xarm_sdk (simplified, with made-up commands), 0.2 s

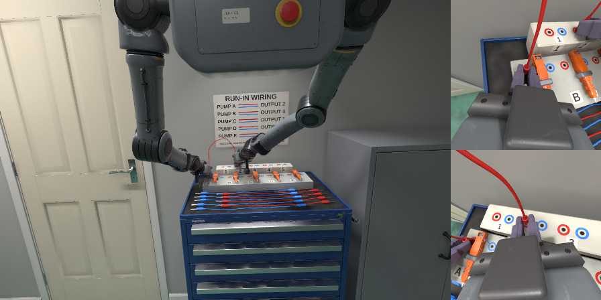R 657 25 95, 77 29 -57, 36 -93 0, 13. L 583 181 59, 77 -28 -57, -34 -94 1, 13. Base. Camera -547 59 463, 97 2 -23, 1 -100 -5
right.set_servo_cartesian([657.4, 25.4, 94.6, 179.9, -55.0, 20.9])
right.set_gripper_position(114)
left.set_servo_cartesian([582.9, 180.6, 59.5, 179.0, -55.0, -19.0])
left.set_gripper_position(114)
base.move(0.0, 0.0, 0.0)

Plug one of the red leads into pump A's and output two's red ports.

right.set_servo_cartesian([655.4, 25.1, 92.7, 180.2, -54.5, 20.7])
right.set_gripper_position(250)
left.set_servo_cartesian([581.1, 180.6, 57.5, 178.8, -54.5, -18.8])
left.set_gripper_position(250)
